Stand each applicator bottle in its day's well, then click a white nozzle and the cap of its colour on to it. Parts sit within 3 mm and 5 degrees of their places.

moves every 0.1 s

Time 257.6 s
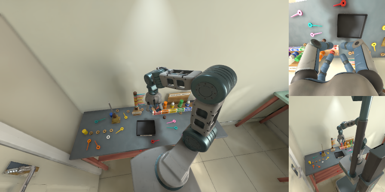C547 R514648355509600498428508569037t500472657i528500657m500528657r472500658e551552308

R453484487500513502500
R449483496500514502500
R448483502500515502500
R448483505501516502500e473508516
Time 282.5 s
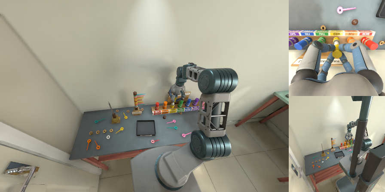C547 R562660389500600500420500560021t500481656i520500656m500520656r481500657e566562325

R501503502
hold
hold
R500500499
hold
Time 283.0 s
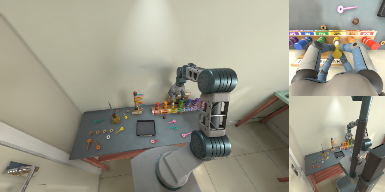C547 R562661389500600500420500560021t500481656i520500656m500520656r481500657e567562325

hold
R500507500
R500514501
R500517501
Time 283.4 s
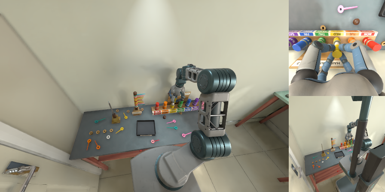C547 R562664389500600500420500560021t500481656i520500656m500520656r481500657e566563326

R500516500
R500514500
R500510500
R500508500
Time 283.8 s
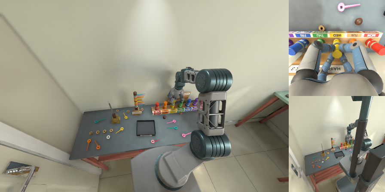C547 R562670389500600500420500560021t500481656i520500656m500520656r481500657e566565329

R500508500
R500510500
R500511500
R500512499
